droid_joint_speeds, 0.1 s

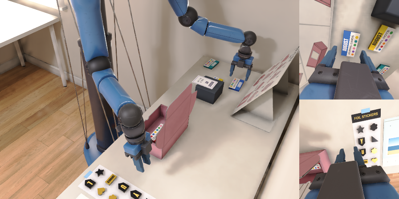R joints 30 5 92 6 -87 -30, 464 -411 119, 21 0 -98, 0 -100 0, 30. L joints 22 24 57 0 -81 -109, 533 401 66, 0 0 -100, -100 -5 0, 75. Torso joints 827. Base. Camera 830 -914 937, -43 64 -64, 83 56 0

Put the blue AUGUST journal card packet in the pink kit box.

[0.00, 0.00, 0.00, 0.00, 0.00, 0.00, 0.68, 0.01, 0.03, -0.13, 0.00, 0.10, 0.03, 0.20, 0.000, 0.000, 0.000, 0.00]
